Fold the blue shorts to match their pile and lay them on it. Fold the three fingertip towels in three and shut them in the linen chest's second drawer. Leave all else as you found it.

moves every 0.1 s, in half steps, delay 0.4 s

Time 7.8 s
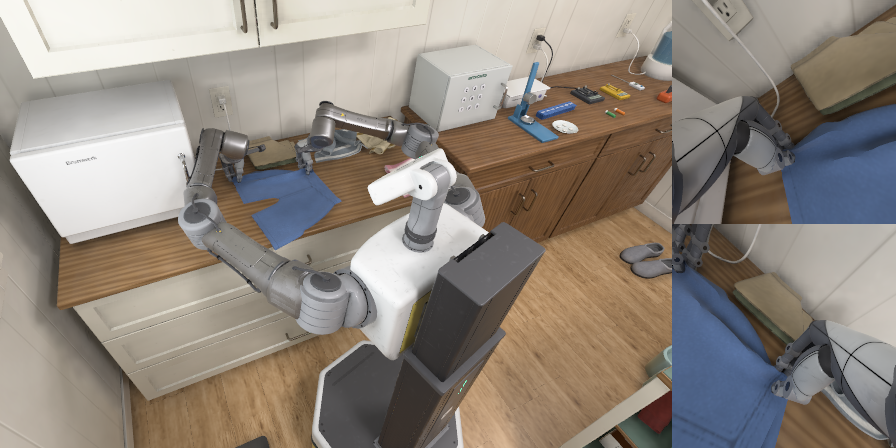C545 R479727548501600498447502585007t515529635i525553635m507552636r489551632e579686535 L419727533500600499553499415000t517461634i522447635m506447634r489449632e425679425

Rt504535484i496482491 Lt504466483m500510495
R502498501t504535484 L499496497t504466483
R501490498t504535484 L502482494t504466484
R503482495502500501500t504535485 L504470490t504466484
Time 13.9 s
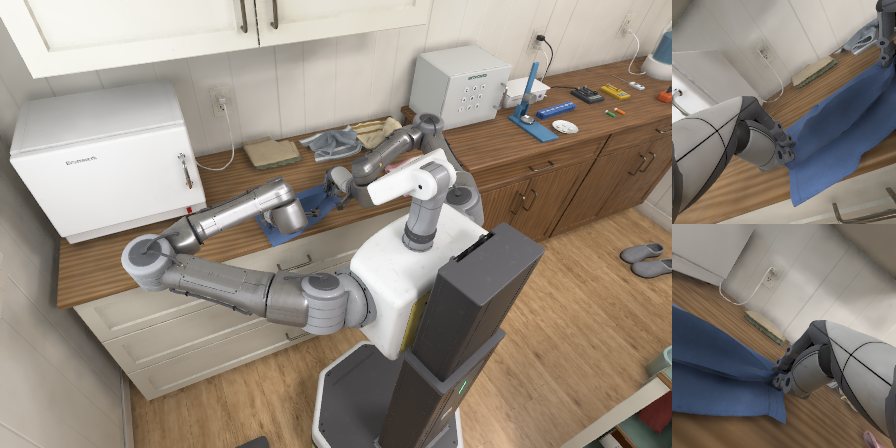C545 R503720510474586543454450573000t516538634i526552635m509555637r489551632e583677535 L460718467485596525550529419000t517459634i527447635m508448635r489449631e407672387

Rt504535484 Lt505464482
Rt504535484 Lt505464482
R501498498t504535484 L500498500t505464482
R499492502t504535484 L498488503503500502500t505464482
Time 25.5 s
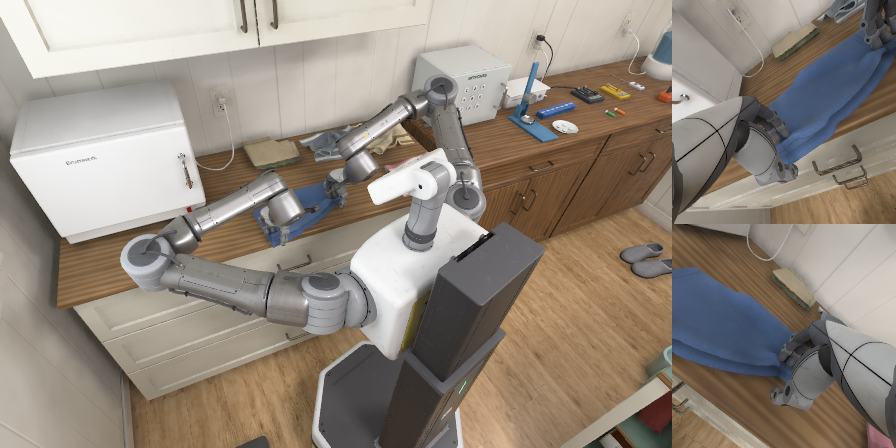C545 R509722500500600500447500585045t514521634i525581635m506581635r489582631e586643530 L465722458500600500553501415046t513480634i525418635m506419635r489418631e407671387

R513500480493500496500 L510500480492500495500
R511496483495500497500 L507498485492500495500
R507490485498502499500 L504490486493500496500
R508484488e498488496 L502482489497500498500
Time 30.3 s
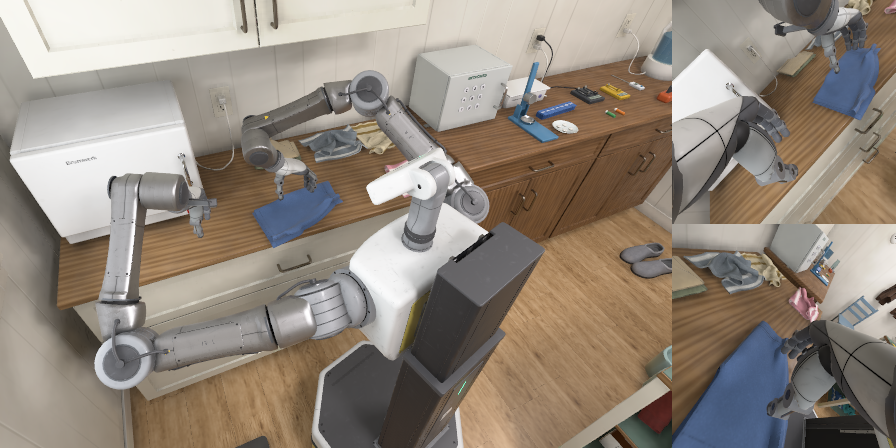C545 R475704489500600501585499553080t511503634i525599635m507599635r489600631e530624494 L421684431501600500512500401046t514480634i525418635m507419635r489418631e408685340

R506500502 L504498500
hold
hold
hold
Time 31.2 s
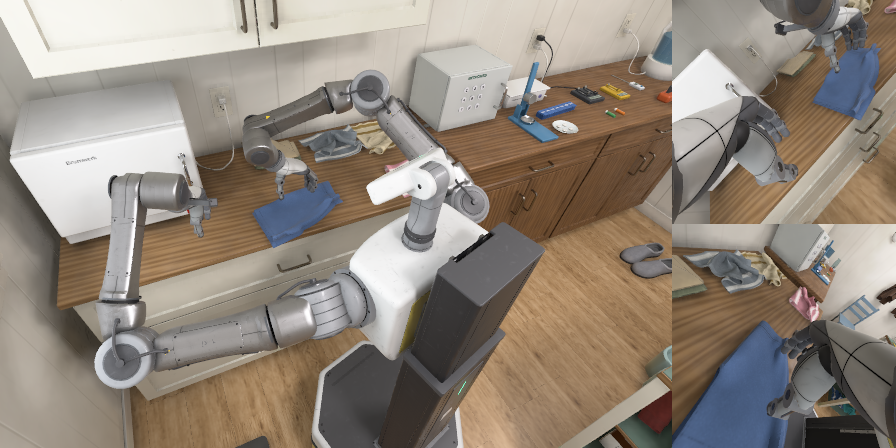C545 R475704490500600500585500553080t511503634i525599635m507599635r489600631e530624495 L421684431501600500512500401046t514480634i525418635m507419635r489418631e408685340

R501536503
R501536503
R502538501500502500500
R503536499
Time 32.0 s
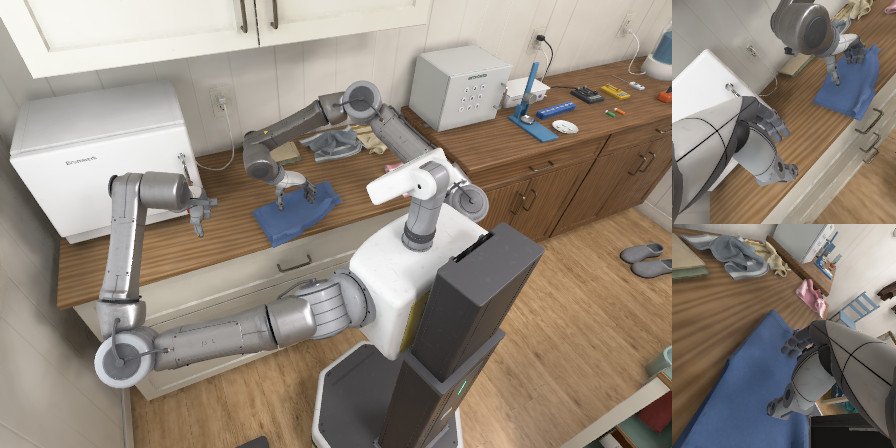C545 R474720492501600500586500551080t511503634i525599635m507599635r489600631e525634498 L421684431501600500512500401046t514480634i525418635m507419635r489418631e408685340

hold
hold
R503502499t500502500i500497500m500498500r500498500
R503506499t501505500i500494500m500495500r500495500
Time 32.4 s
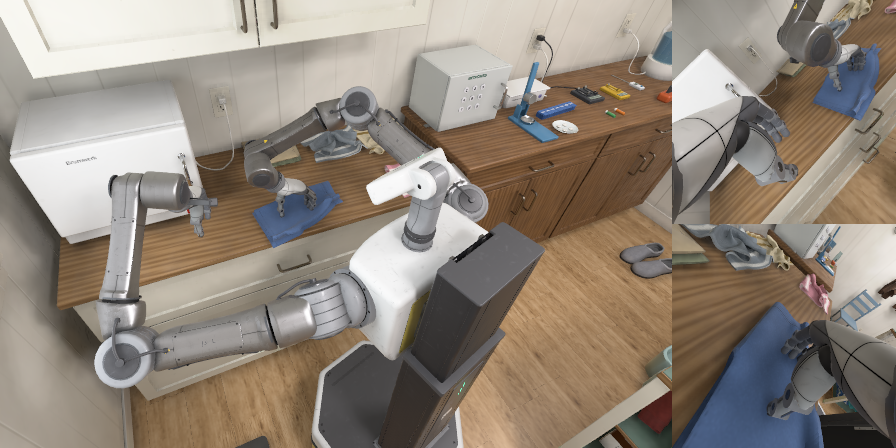C545 R474726492501600500586500551080t511503634i525599635m507599635r489600631e524637498 L421684431501600500512500401046t514480634i525418635m507419635r489418631e408685340

Ri500494500
Rt501505500i500493500m500495501r500495500
Rt501505500i500494500m500495501r500495500
Rt501505500i500494500m500495500r500495500
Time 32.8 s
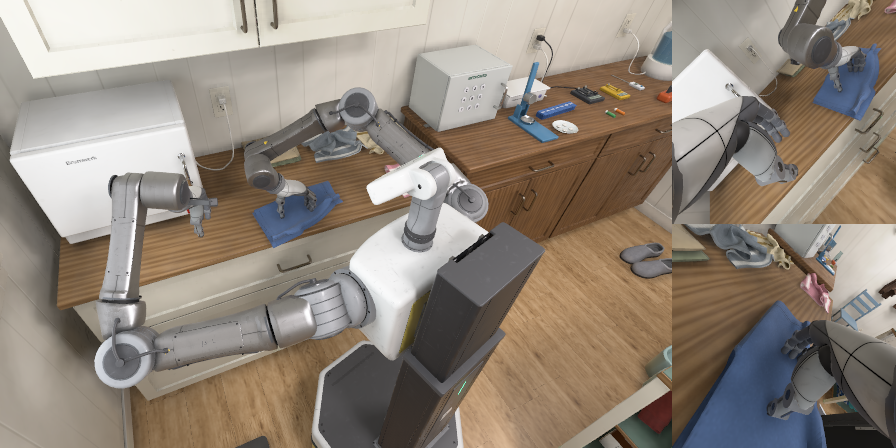C545 R474726492501600500586499551079t511503634i525598635m507599635r489599631e524638498 L421684431501600500512500401046t514480634i525418635m507419635r489418631e408685340

Rt501506500i500494500m500495500r500495500
Rt501506500i500494500m500495500r500495500
Ri500494500m500495500r500495500
Rt501506500r500495500
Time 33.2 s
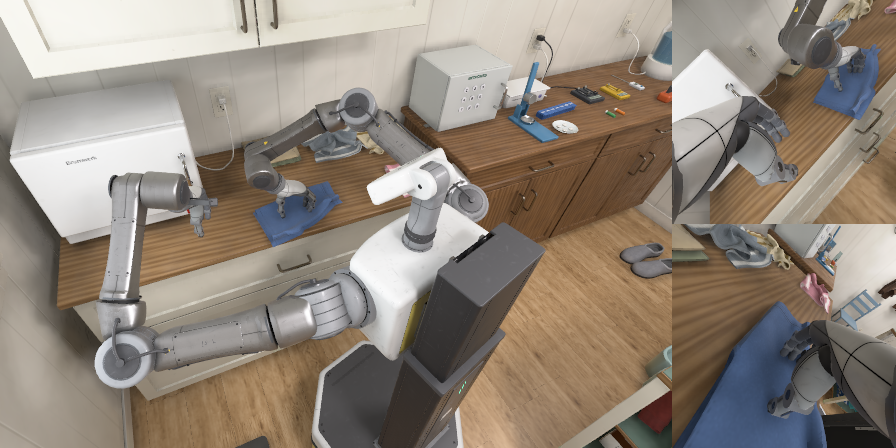C545 R474726492501600500586499551070t511507634i525591635m507595635r489591631e524638498 L421684431501600500512500401046t514480634i525418635m507419635r489418631e408685340

Rt501506501i500495501m500495501r500495500
Ri500495501r500495500
Rt501505500i500495500m500496500r500495500
Rt501505500i500494500m500495500r500495500
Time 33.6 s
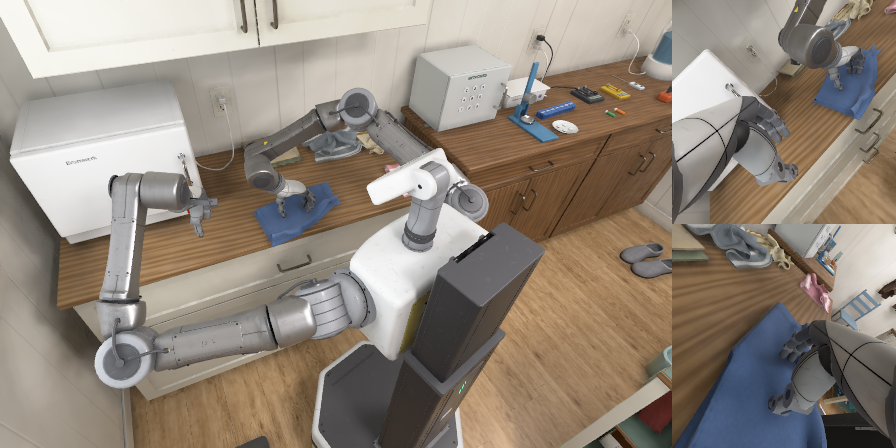C545 R474726492501600500586499551063t512510634i525587635m507590634r489585631e524638498 L421684431501600500512500401046t514480634i525418635m507419635r489418631e408685340

Ri500494500m500495500r500495500
Rt501505500i500494500r500495500
Rt501505500i500493499m500495500r500495500
Rt501506500i500493499m500495500r500495500
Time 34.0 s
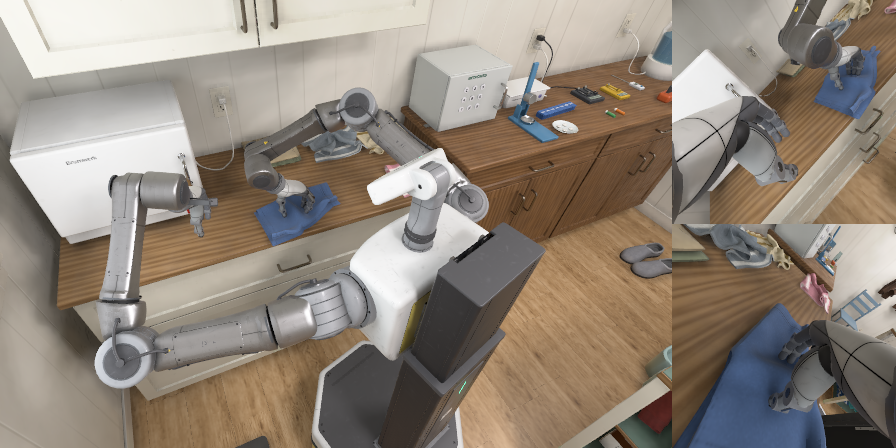C545 R474726492501600500586499551057t512512634i525584636m507587635r489580631e524638498 L421684431501600500512500401046t514480634i525418635m507419635r489418631e408685340

Rt501506500i500494500m500495500r500495500
Ri500495500m500496500r500495500
Rt501506500i500495500m500496500r500495500
Rt501506500i500494500m500496501r500495500
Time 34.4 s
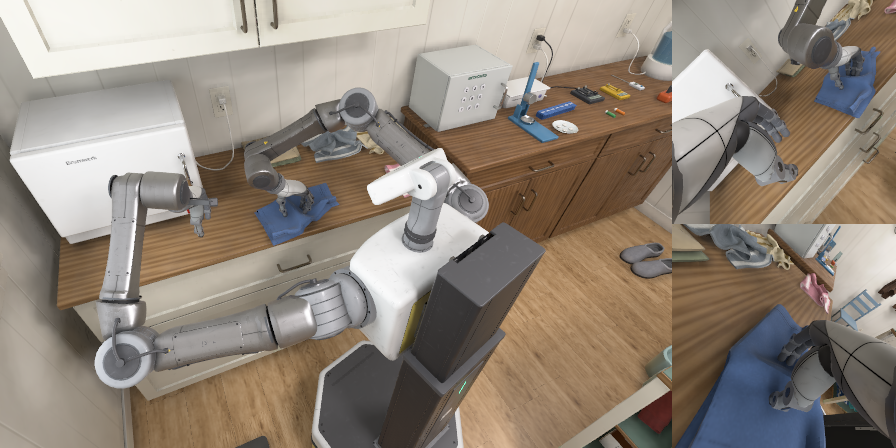C545 R474726492501600500586499551049t513515634i525579635m507581635r489573631e524638498 L421684431501600500512500401046t514480634i525418635m507419635r489418631e408685340

Rt501507500i500494500m500496501r500495500
Rt501507500i500494500m499495501r500495500
Rt501507500i500493500m499495500r500494500
Rt501507500i500493500m500494500r500494500
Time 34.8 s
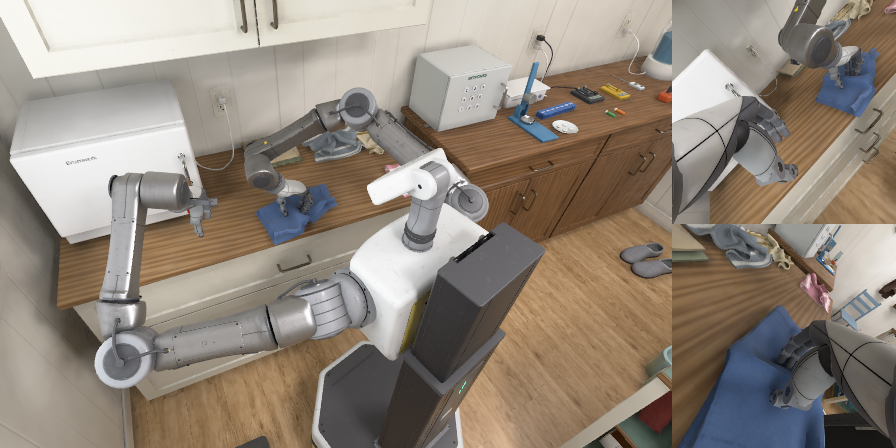C545 R474726492501600500586500551042t513518634i525575636m507577635r489568631e524638498 L421684431501600500512500401046t514480634i525418635m507419635r489418631e408685340

Rt501508500i500493500m500494500r500494500
Rt501508500i500492499m500495500r500494500
Rt501508500i500492499m500495500r500494499
Rt501509499i500492499m500495500r500494499
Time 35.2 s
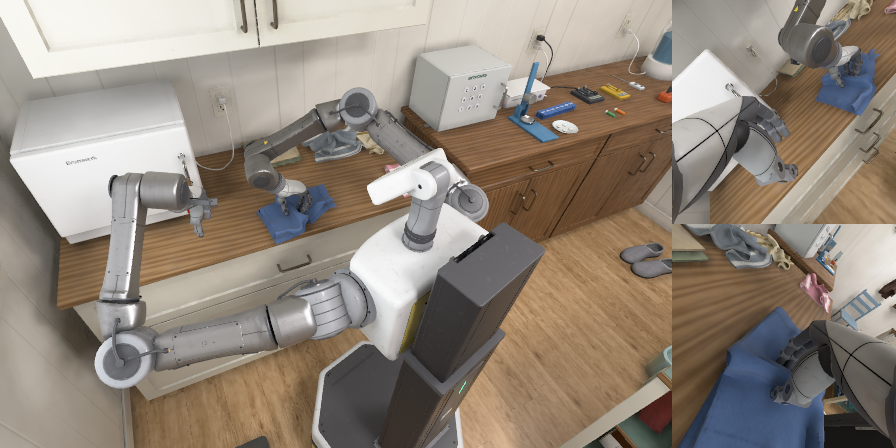C545 R474726492501600500586500551030t514524635i525568636m506570635r489560632e524637498 L421684431501600500512500401046t514480634i525418635m507419635r489418631e408685340

Rt501507499i499493499m500495500
Rt501504499i499494500m500495500
Ri500494499m500495500
Ri500493498m500495500
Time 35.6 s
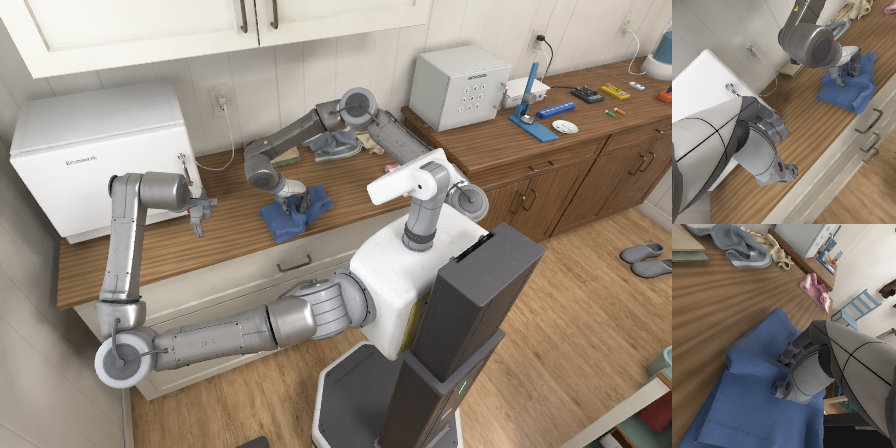C545 R474726491500600500586500551018t515528635i525561636m507564635r489554632e524637498 L421684431501600500512500401046t514480634i525418635m507419635r489418631e408685340

Rm500495500
Rm500495500
Rm500495500
Rt501508499i499499500m500499499
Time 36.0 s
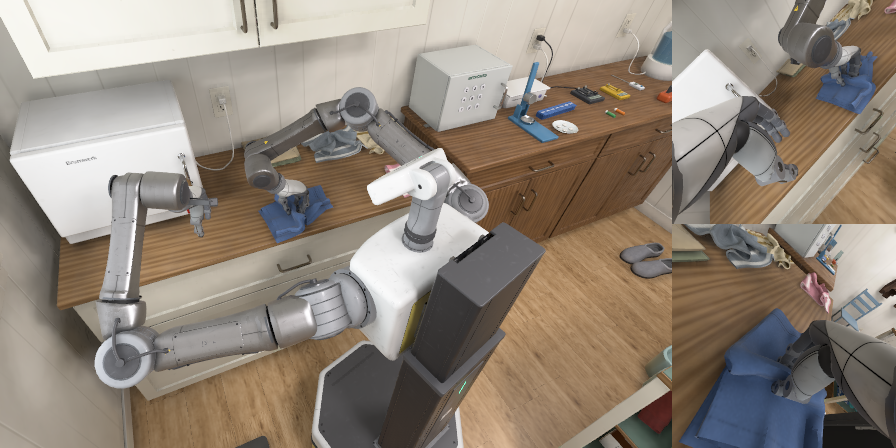C545 R474726492500600500586500551011t515530635i525555636m507558635r489552631e524637498 L421684431501600500512500401046t514480634i525418635m507419635r489418631e408685340

R503498499t502521494i497493497m499496497
R503486499t504534488i495486493m499493495
R503474499t505539484i495481491m499490495
R504464500t505537484i494482491e504478490 L504496498
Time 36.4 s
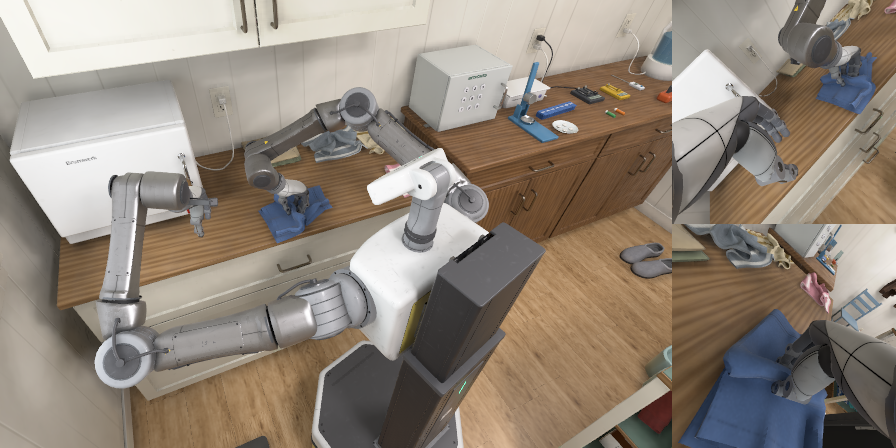C545 R474726492500600500586500551008t515529635i526552635m507554636r489551631e524637498 L421684431501600500512500401046t514480634i525418635m507419635r489418631e408685340

R504458500t505537484i492484493m499489495
R504454500t505538483i494480490m499487494
R503454502t505538483
R503454502501498498500t505539483i494480490
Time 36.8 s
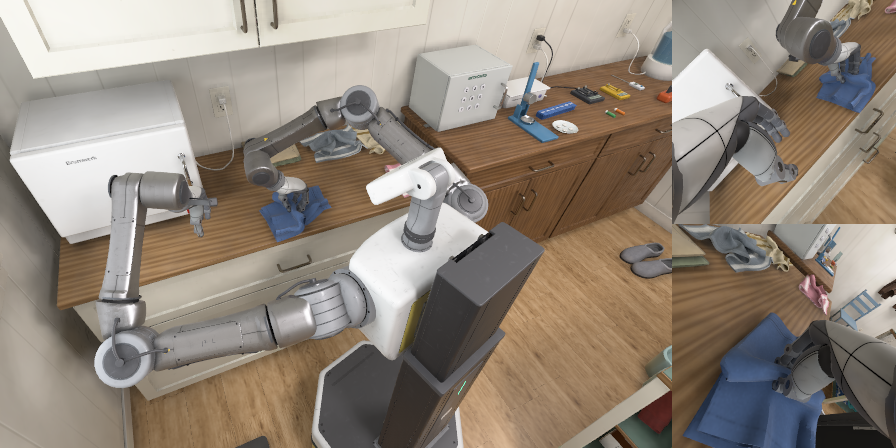C545 R474722492500600500586500551003t516534634i527552635m507555635r489552631e525636498 L421684431501600500512500401046t514480634i525418635m507419635r489418631e408685340

R505452503502496497500t505539483
R507450504505496496500t505540483e505474482
R508450505503496495500t505540483m496487494e503466473
R507450507503494495500t505540483e504464472
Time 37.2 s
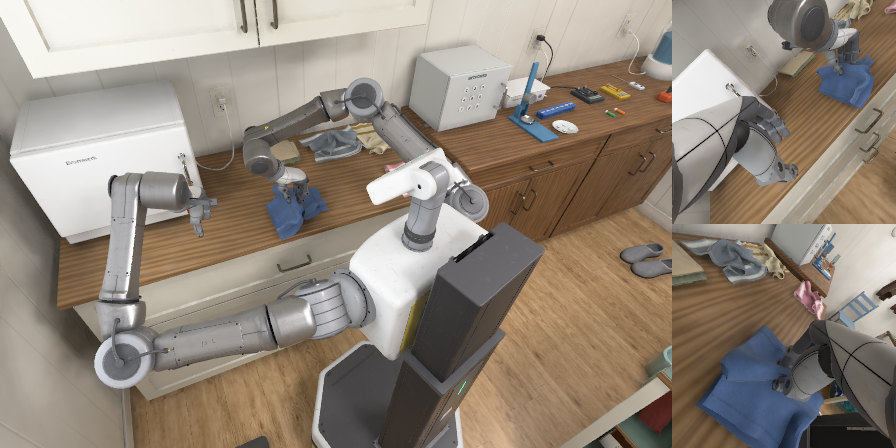C545 R475713492501600500586500551003t516534635i525552635m509554636r489552631e527630497 L421684431501600500512500401046t514480634i525418635m507419635r489418631e408685340

R506452509503492495500t505540483e504472479
R508454510505490496500t505540483m498486493e503476481
R507458512506486494500t505540482e506470473
R508460514506482494500t505540482e505468470
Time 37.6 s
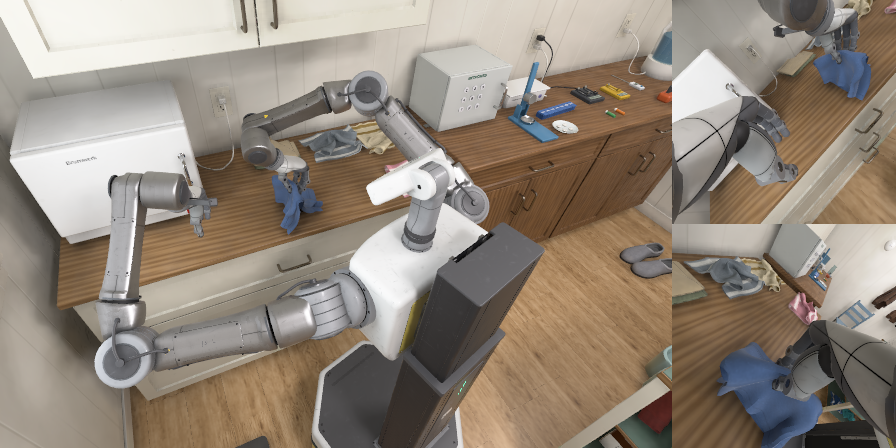C545 R476702493504600502584495554003t516534635i526552635m508555636r489552631e529623493 L421684431501600500512500401046t514480634i525418635m507419635r489418631e408685340

R506462516506480494500t505540482e508474479
R509464520506480494500t505540482
R509468520506480494500t505540482
R507470519506482494500t505540482
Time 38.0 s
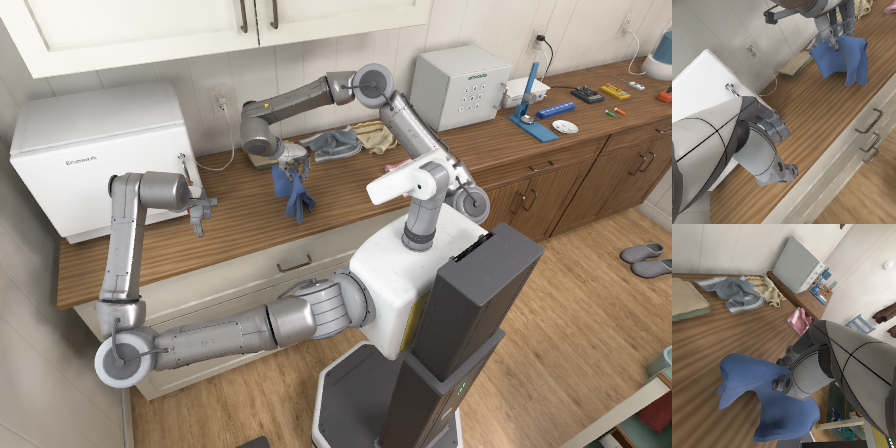C545 R477693496508599506578490561003t516534635i526552635m502553636r489550631e531616488 L421684431501600500512500401046t514480634i525418635m507419635r489418631e408685340

R506480513505488496500t505540482
R506490506t505540482 L503498499
R504496500500498500500t505540482
Rt505540482
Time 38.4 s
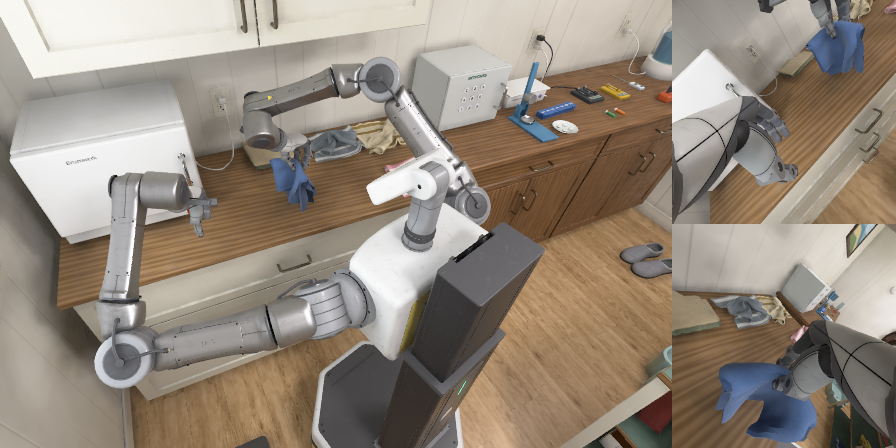C545 R478685501511599512566483573003t516534635i526552635m502553636r489550631e535609485 L421684431501600500512500401046t514480634i525418635m507419635r489418631e408685340

Rt505540482
Rt505540482
Rt505540482
Rt505540482
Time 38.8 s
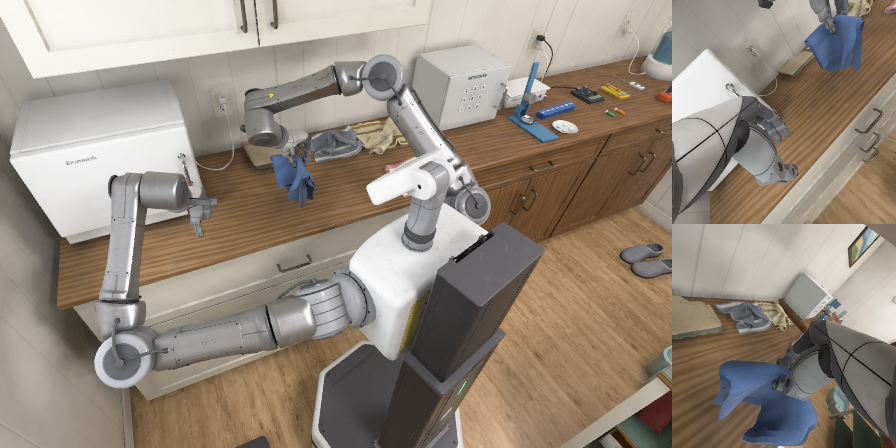C545 R478684502512598513564482574003t516534635i526552635m502553636r489550631e536608484 L421684431501600500512500401046t514480634i525418635m507419635r489418631e408685340

Rt505540482
Rt505540482
Rt505540482
Rt505540482
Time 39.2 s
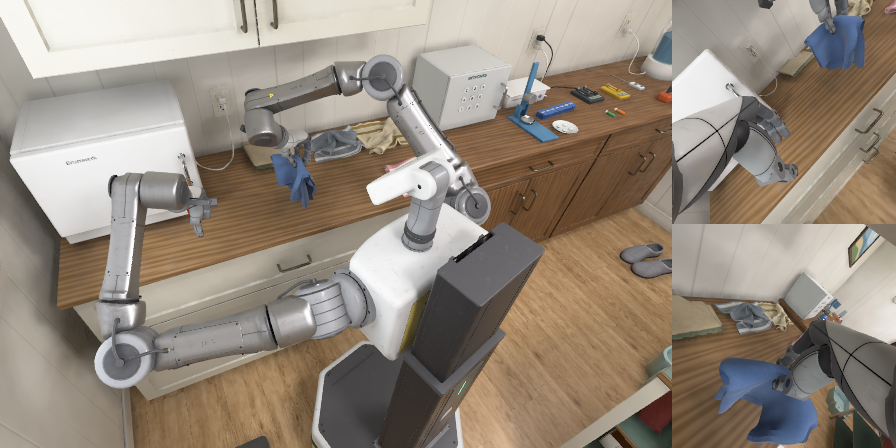C545 R478684502512598513564482574003t516534635i526552635m502553636r489550631e536608484 L421684431501600500512500401046t514480634i525418635m507419635r489418631e408685340

Rt505540482
Rt505540482
Rt505540482
Rt505540482
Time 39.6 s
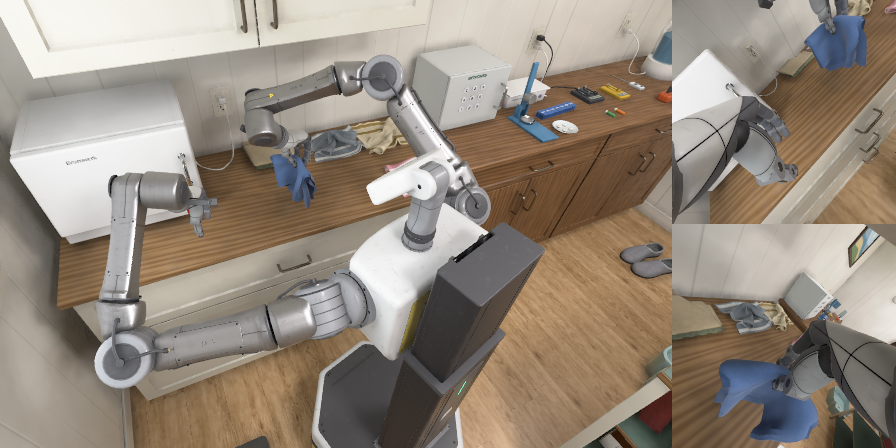C545 R478684502512598513564482574003t516534635i526552635m502553636r489550631e536608484 L421684431501600500512500401046t514480634i525418635m507419635r489418631e408685340

Rt505540482
Rt505540482
Rt505540482
Rt505540482
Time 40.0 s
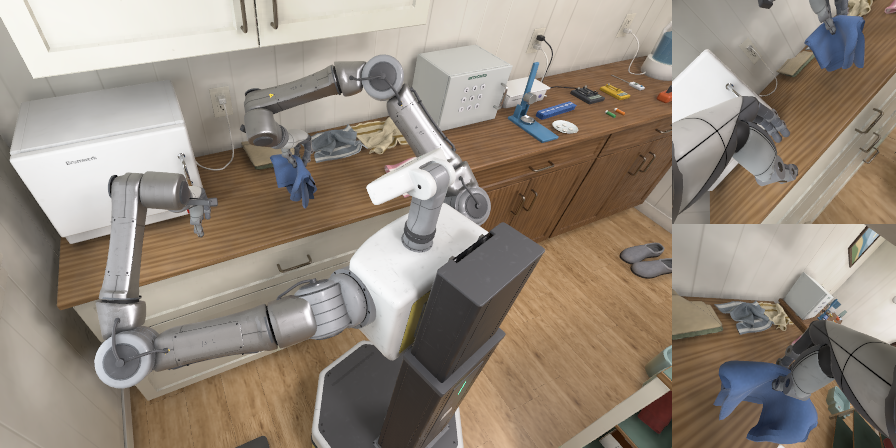C545 R478684502512598513564482574003t516534635i526552635m502553636r489550631e536608484 L421684431501600500512500401046t514480634i525418635m507419635r489418631e408685340

Rt505540482
Rt505540482
Rt505540482
Rt505540482
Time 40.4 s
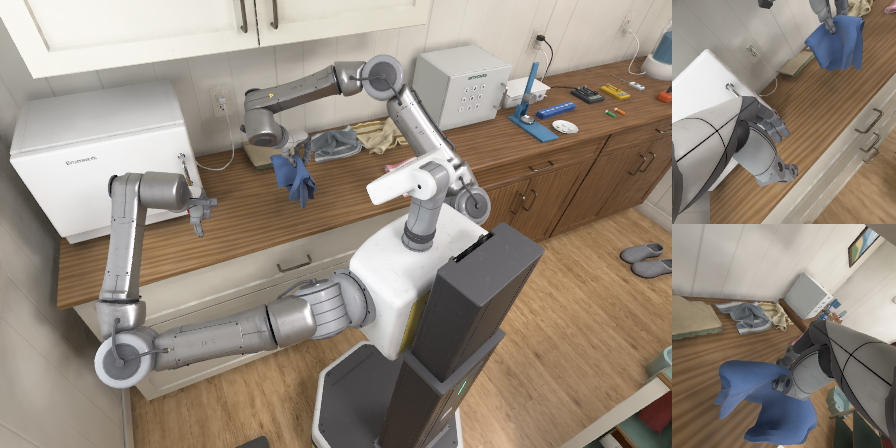C545 R478684502512598513564482574003t516534635i526552635m502553636r489550631e536608484 L421684431501600500512500401046t514480634i525418635m507419635r489418631e408685340

Rt505540482
Rt505540482
Rt505540482
Rt505540482
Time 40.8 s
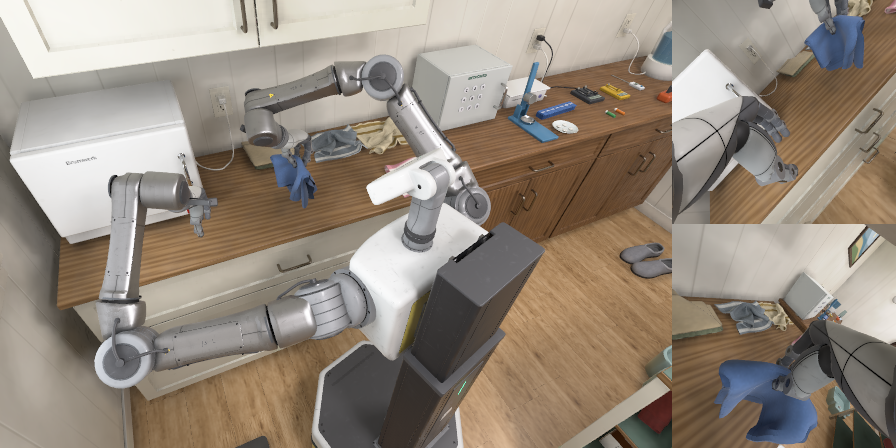C545 R478684502512598513564482574003t516534635i526552635m502553636r489550631e536608484 L421684431501600500512500401046t514480634i525418635m507419635r489418631e408685340

Rt505540482
Rt505540482
Rt505540482
R503496502502498501500t505540482
